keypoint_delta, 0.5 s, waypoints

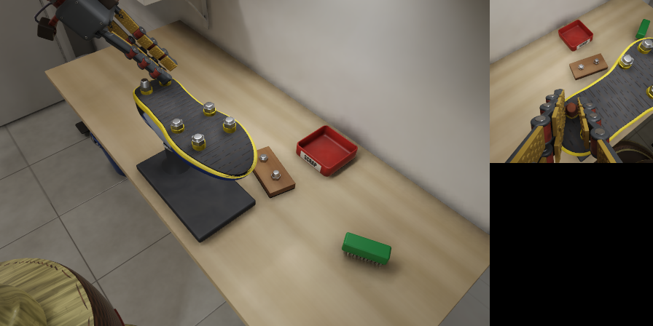R -151 387 562, 59 81 7, 12 0 -99, 17. Camera 632, 0 75 66, 100 1 0

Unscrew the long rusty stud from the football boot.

R521500456431501578489501584
